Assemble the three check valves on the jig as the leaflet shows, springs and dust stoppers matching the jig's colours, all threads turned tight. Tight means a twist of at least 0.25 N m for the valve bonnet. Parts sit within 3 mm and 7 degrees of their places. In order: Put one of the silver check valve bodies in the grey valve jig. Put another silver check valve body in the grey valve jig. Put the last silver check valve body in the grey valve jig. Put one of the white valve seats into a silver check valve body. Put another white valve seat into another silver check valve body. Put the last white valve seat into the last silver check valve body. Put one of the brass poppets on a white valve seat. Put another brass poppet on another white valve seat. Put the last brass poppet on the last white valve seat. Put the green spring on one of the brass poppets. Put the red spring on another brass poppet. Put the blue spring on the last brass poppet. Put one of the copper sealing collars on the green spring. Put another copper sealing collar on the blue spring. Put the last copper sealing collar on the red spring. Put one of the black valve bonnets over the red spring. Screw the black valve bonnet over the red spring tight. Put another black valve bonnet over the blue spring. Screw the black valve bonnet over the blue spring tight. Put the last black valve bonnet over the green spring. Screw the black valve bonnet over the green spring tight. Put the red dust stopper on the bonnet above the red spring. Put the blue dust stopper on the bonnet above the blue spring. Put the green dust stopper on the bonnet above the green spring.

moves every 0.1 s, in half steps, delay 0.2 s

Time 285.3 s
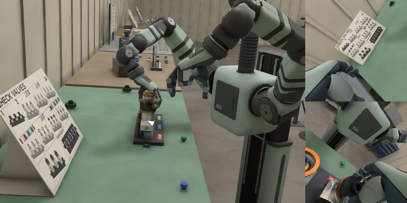C517 R503598576500600500593500464045t513511604i518568606m503569606r489564602e515531642 L527554465500600500598500482066t513500605i520421606m505422606r492466555e605526493

R499504497499606502500
R499504497499606502500e521508557
R499504497500608500500
R498504499500608500500
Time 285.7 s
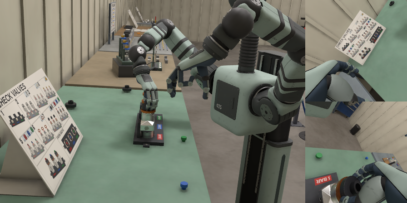C517 R504598575500600500540500408045t514511604i518567606m503569605r489564602e516535662 L527554465500600500598500482066t513500605i520421606m505422606r492466555e605526493

R499502497499606502500
R498502499499606502500
R498502499499606502500e531444415
R497502501500606500500
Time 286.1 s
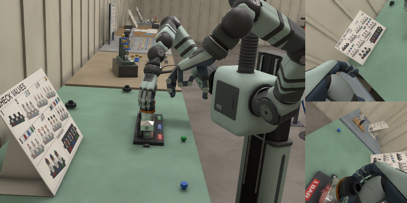C517 R503598574501600500461500408045t514510605i518567606m503568605r489563602e523530663 L527554465500600500598500482066t513500605i520421606m505422606r492466555e604526493

R497502501500604500500e546452376
R497502503501606503500
R498502504501606503500
R498502504500606500500
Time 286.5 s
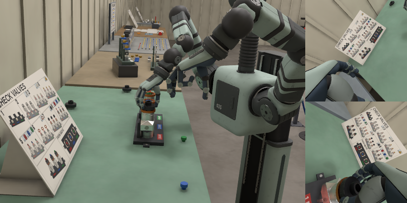C517 R503599574501600499407501464045t513510605i518566606m503568605r489563602e532518642 L527554465500600500598500482066t513500605i520421606m505422606r492466555e605526493

R498502505500598500500t499509499i500496499m500497499
R502500505500562500500t500503500i500499500m500499500
Rt501500500i500501500m500501500r500501500
R502500505t501499500
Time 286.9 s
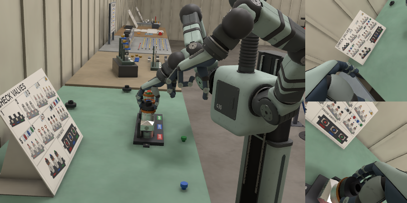C517 R502599574500600500408501540045t513510604i518566606m503568605r489563602e540517617 L527554464500600500598500482066t513500605i520421606m505422606r492466555e605526493

Rt501499500i500501500r500501500
Rt500499500m500501500r500502500
Rt500497500i500503500m500503500r500504500
Rt500495500i499507500m500505500r500507500
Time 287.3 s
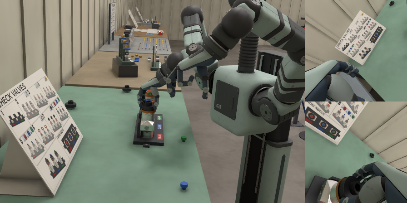C517 R502599574500600500412501548048t513508604i518568606m503570605r489564602e541517615 L527554465500600500598500482066t513500605i520421606m505422606r492466555e605526493

Rt499497500m500504500r500509500
Ri500503500m500502500
hold
hold
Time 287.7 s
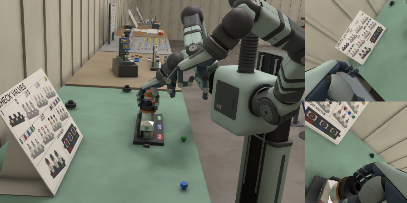C517 R502599574500600500412501548057t513504605i517574606m503574605r489571602e541517615 L527554465500600500598500482066t513500605i520421606m505422606r492466555e605526493

R501498503500456500500
R502496501500412500500
R505496504500396500500e456500610
R505498504500396500500
